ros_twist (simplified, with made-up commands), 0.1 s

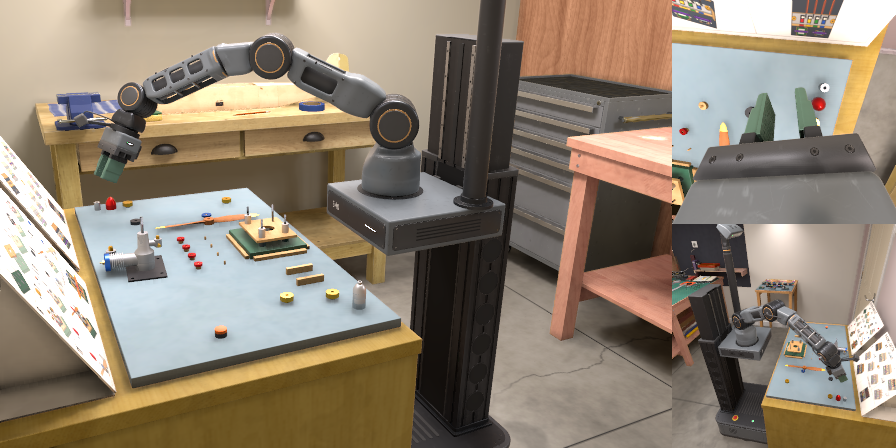R 672 -272 122, 47 13 -87, 25 -97 -1, 28. Base. Camera 852 1285 550, -42 -84 -34, -90 44 2

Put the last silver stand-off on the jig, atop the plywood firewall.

twist: {linear: {x: 0.070, y: -0.155, z: -0.108}, angular: {x: 0.02, y: -0.04, z: -0.63}}
gripper: {position: 0.028}
cmd_vel: {linear: {x: 0.000, y: 0.000}, angular: {z: 0.00}}
